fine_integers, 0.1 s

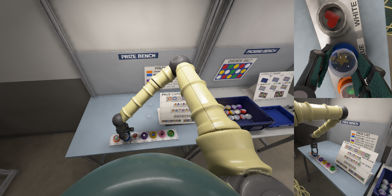R 490 102 50, 0 -1 -100, -83 56 0, 46. Base. Camera 130 -14 826, 69 -12 -71, -17 -99 0
48951,10234,4976,14668,-27696,66,4622,0,0,0

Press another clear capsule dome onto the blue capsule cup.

48933,10317,4539,14961,-27549,110,3707,7,7,-1
